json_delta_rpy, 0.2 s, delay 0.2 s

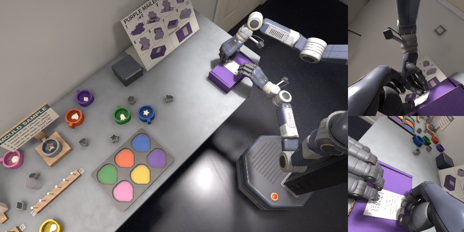R 622 1 81, -2 -10 -99, 31 94 -10, 15, tips 15 32 124, 21 61 125, 4 62 125, -13 63 121, -28 64 109. L 528 11 98, 87 5 -49, -49 -2 -87, 24, tips 15 -27 124, 21 -66 126, 4 -66 125, -13 -67 121, -27 -69 109. Base. Camera 267 780 1183, 28 -29 -92, -71 -70 1

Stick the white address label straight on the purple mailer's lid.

{"right": {"position": {"x": -0.1, "y": -0.3, "z": 0.0}, "grip": 0.21}, "left": {"position": {"x": -3.9, "y": 3.1, "z": 0.7}, "rotation": {"roll": 0.2, "pitch": 0.9, "yaw": -0.4}}}
